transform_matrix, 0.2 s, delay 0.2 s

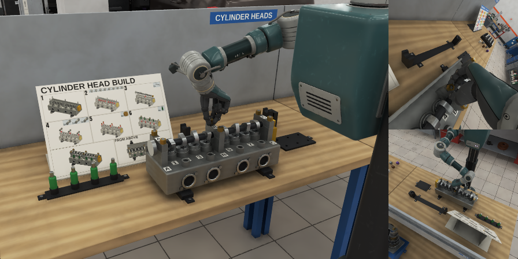R 504 49 174, 0 1 -100, 33 -94 -1, 8, tips 13 36 124, 24 62 125, 6 55 124, -10 41 61, -21 40 55. Base. Camera -424 636 640, 79 -45 -42, -48 -88 3
matrix: 0.944 0.331 -0.001 0.504 0.331 -0.944 0.013 0.049 0.003 -0.013 -1.000 0.174; gripper: 0.008; thumb: 0.013 0.036 0.124; index: 0.024 0.062 0.125; middle: 0.006 0.055 0.124; ring: -0.010 0.041 0.061; little: -0.021 0.040 0.055
base: 0.000 0.000 0.000

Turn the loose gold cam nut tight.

matrix: 0.851 -0.525 0.009 0.508 -0.526 -0.851 0.009 0.050 0.003 -0.012 -1.000 0.174; gripper: 0.000; thumb: 0.017 0.048 0.120; index: 0.023 0.056 0.123; middle: 0.006 0.053 0.123; ring: -0.010 0.041 0.058; little: -0.021 0.040 0.052
